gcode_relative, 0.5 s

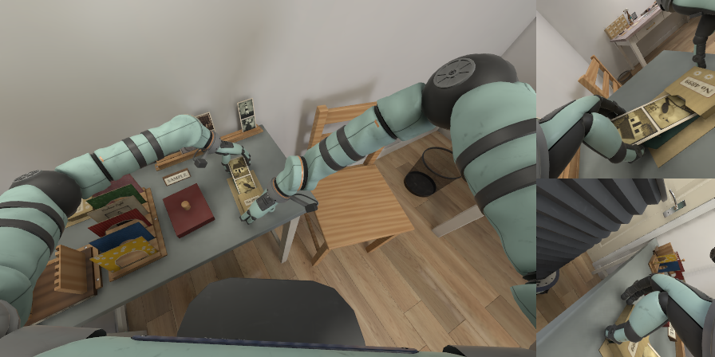R 358 42 15, 22 15 -97, -56 83 0, 46, tips 13 10 105, 17 68 106, 4 69 105. L 509 116 28, -13 -9 -99, -47 88 -2, 38, tips 12 -14 104, 18 -68 105, 4 -62 105. Base. Head 2 52. Camera 110 4 582, 55 2 -84, 4 -100 0

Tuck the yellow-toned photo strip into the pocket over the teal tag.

T1 G91 G1 X0.0 Y0.0 Z0.0 A0.0 B0.0 C0.0 S45.9
T2 G91 G1 X-30.3 Y-14.6 Z-9.1 A-1.9 B4.3 C0.0 S45.6
T2 M100 (thumb) -0.2 6.4 0.5
T2 M100 (index) 0.2 -6.6 0.1
T2 M100 (middle) 0.0 -2.9 0.7
